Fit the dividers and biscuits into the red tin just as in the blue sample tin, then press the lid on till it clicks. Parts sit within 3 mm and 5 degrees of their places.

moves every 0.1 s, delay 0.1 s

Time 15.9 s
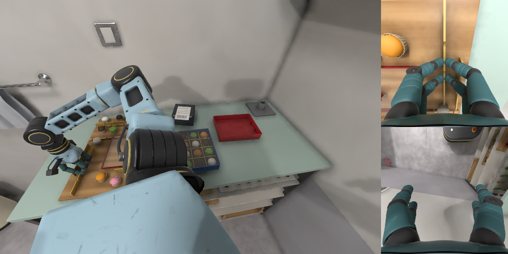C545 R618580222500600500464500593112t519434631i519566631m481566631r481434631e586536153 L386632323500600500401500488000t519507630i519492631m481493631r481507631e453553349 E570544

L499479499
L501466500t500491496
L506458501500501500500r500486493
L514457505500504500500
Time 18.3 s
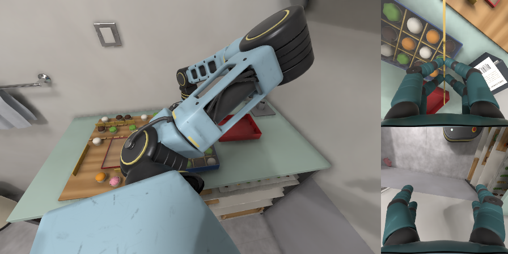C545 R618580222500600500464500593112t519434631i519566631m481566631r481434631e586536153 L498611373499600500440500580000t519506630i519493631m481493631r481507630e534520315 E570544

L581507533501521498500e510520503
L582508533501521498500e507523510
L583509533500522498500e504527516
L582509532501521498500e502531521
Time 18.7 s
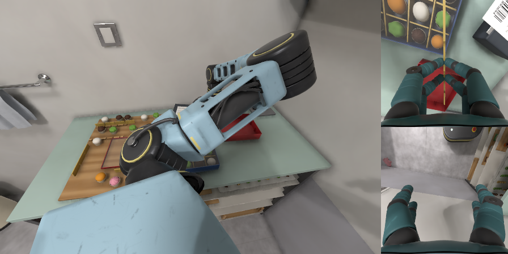C545 R618580221500600500464500593112t519434631i519566631m481566631r481434631e586536153 L525613384499600500460500592000t519506630i519493631m481493631r481507630e538527316 E570544

L576510529501520498500
L567512525501517498500
L548513518501513498500
L530514511501508498500
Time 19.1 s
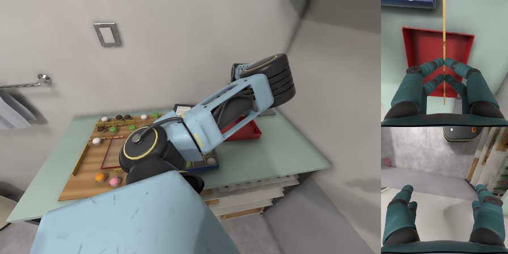C545 R618580221500600500464500593112t519434631i519566631m481566631r481434631e585536153 L550617394498600499482500598000t519506630i519493631m481493631r481507630e538538323 E570544

L515510505
L506506502
hold
L500501499
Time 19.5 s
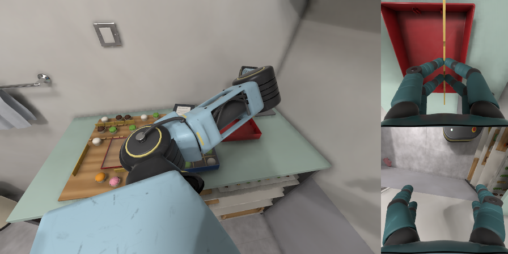C545 R618580221500600500464500593112t519434631i519566631m481566631r481434631e586536152 L558621397499600500489500599000t519506630i519493631m481493631r481507630e536544327 E570544

hold
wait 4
L499498499
hold
hold
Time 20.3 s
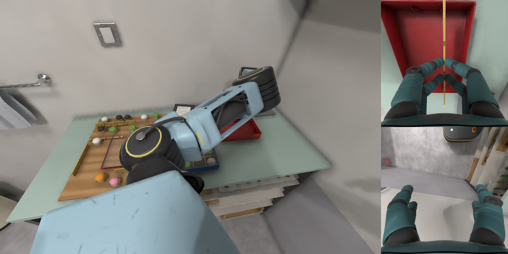C545 R618580221500600500464500593112t519434631i519566631m481566631r481434631e586536153 L558621398500600500489500599000t519506630i519493631m481493631r481507630e536544327 E570544

Li500516491
hold
hold
L498499499500500499500
L496500498500501498500
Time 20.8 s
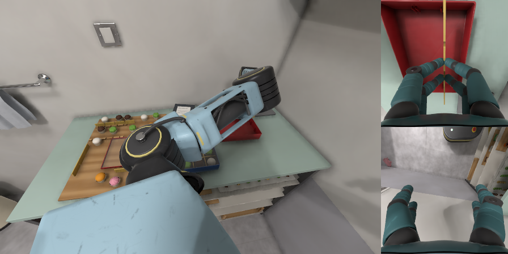C545 R618580221500600500464500593112t519434631i519566631m481566631r481434631e586536153 L558621398500600500489500599000t519507630i519493630m481493631r481507630e536544327 E570544

L495500497500501496500
L495500496500501496500
L495500496500501496500
L496500497501501496500
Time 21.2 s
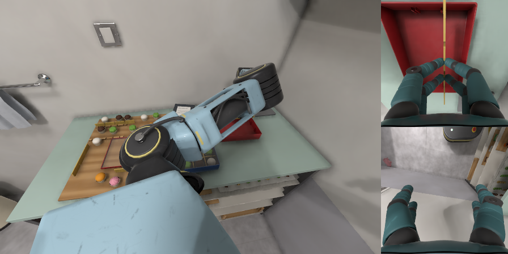C545 R618580221500600500464500593112t519434631i519566631m481566631r481434631e586536153 L557621397504600500490500599000t519507630i519493630m481493631r481507630e537542326 E570544

L497501497
L498502498
L499504499
L499506499
